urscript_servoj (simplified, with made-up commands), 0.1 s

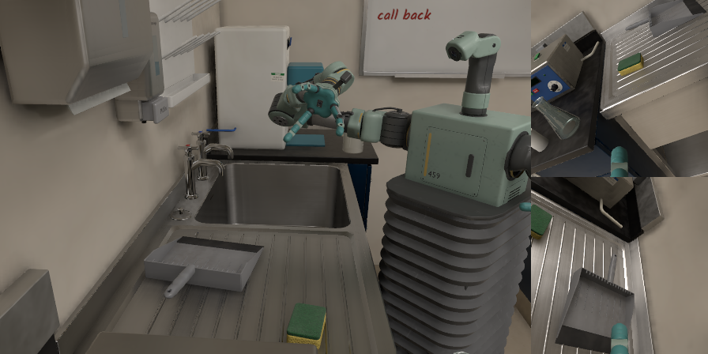R joints 95 64 -48 143 -139 89 -73, 453 -196 360, 87 40 -29, 47 -85 25, 142, tips 0 -82 147, 71 41 147, -71 41 147. L joints 8 32 63 143 -103 109 -133, 317 305 228, 71 -70 -7, -70 -71 -1, 142, tips 0 82 147, 71 -41 147, -71 -41 147. Torso joints 336. Camera 1189 531 601, -60 -72 -35, -77 64 0
right: servoj([1.6558, 1.1208, -0.8392, 2.5015, -2.4200, 1.5570, -1.2685])
right: rq_move(0)
right: set_thumb([0.000, -0.082, 0.147])
right: set_index([0.071, 0.041, 0.147])
right: set_middle([-0.071, 0.041, 0.147])
left: servoj([0.1379, 0.5587, 1.0927, 2.4876, -1.8026, 1.8973, -2.3228])
left: rq_move(0)
left: set_thumb([0.000, 0.082, 0.147])
left: set_index([0.071, -0.041, 0.147])
left: set_middle([-0.071, -0.041, 0.147])
set_torso([0.336])

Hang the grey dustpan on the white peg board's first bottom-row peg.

right: servoj([1.6416, 1.1264, -0.8419, 2.5105, -2.4302, 1.5474, -1.2605])
left: servoj([0.1239, 0.5467, 1.0924, 2.4863, -1.8043, 1.8951, -2.3410])
set_torso([0.312])
